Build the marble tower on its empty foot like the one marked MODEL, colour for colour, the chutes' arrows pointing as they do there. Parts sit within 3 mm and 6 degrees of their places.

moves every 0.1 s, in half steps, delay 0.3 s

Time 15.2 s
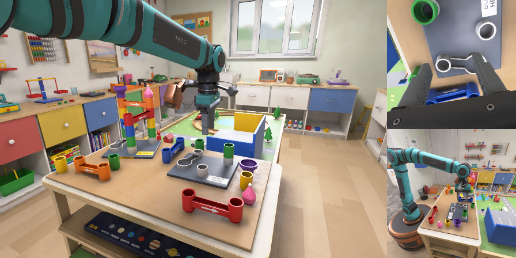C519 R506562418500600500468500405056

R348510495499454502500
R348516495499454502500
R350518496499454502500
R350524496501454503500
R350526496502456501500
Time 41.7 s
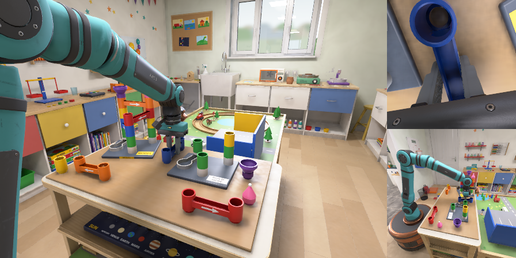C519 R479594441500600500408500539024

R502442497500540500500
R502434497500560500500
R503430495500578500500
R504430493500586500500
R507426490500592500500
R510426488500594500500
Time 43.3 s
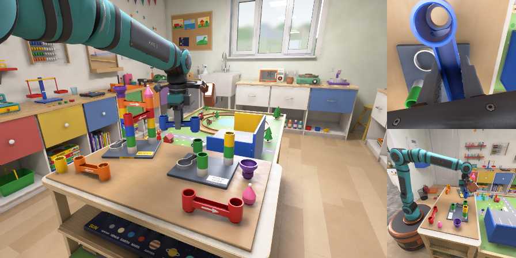C519 R488563432500600501534499594024

R550504444500594500500
R549508446500594500500
R547510449500590500500
R544514454500584500500
R538512460500572500500
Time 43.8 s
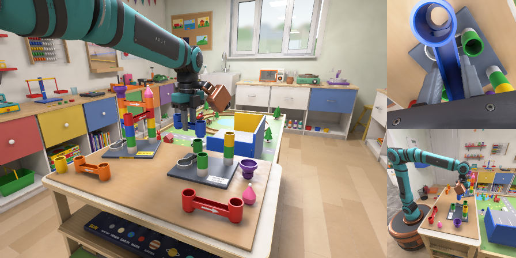C519 R497563422500600500583500556024

R528508468498558499500
R517504478498538499500
R509502487
hold
hold
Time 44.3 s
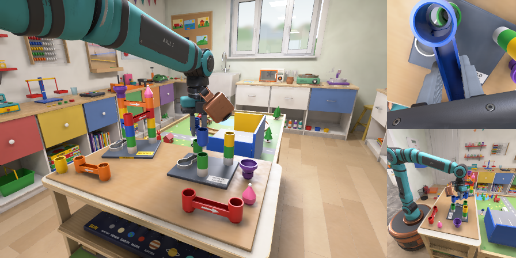C519 R504566415500600500599500513024

hold
hold
R498512499502500501500
R500526500
R500536500
R501534498
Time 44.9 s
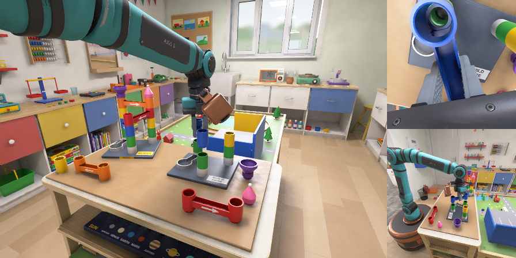C519 R504566415500600500599500510024

R499530497
R499526497
R498522499
R498516499
hold
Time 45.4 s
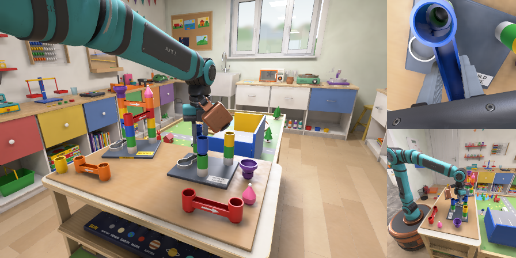C519 R505573415500600500600500510024

R499504497
hold
hold
R501500498502500501522
hold
hold
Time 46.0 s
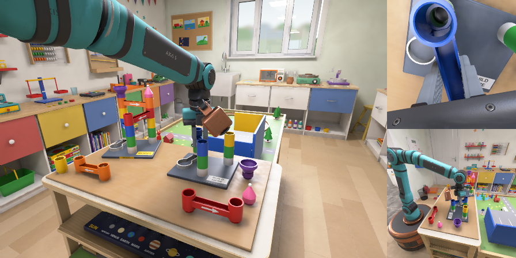C519 R504575415500600500599500510024

hold
hold
hold
R498472499
R497444498
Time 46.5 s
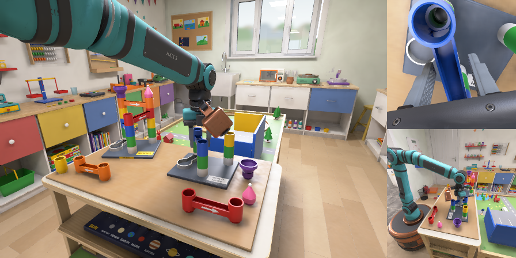C519 R505575415500600500599500510046

R485410497500488500500
R466390497500476500500
R431394496500464500500
R398408496500456500510
R369438496500452500500
R353460496500450500500
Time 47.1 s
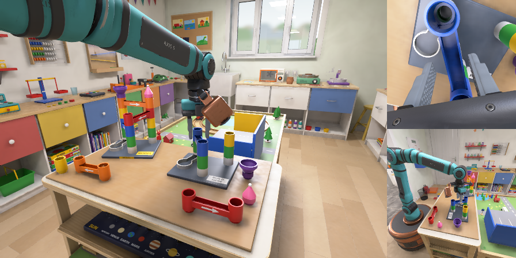C519 R502563415500600500599500517046

R344482495500450500500
R340494494500450500500
R340504494502448501500
R340510494502448501500
R341518495501448503500
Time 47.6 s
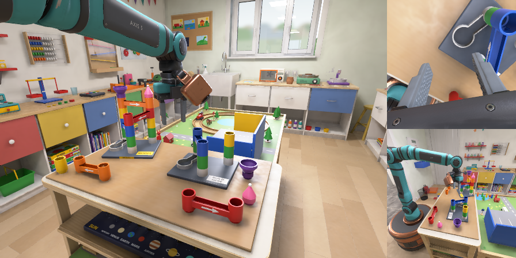C519 R477553415500600500589500546056

R340522494501450503500
R341526495499450502500
R341528495500450500500
R341530495502448501500
R341534495502448501500
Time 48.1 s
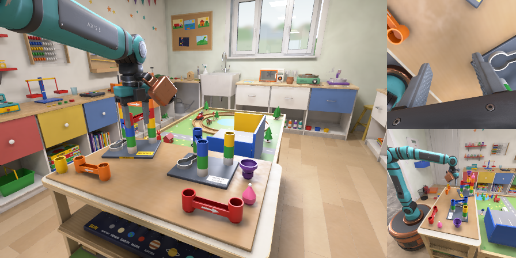C519 R444557414500600500566500575056

R344538495501448503500
R344542495501450503500
R346546496501450503500
R347550494501450503500
R356552495502450501500
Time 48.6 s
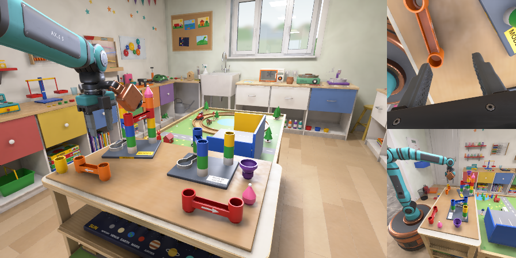C519 R414563414501600500537500593056

R367556495500454500500
R395556497500462500500
R423554498499470502500
R454540497501480503500
hold
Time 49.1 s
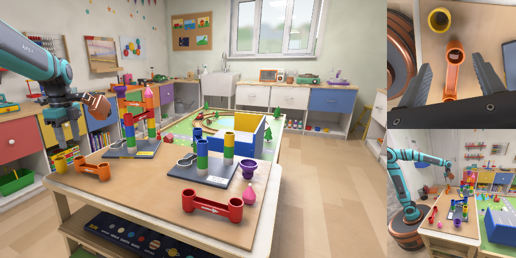C519 R390572413501600500509500600056

R491508496
hold
hold
hold
R498522499
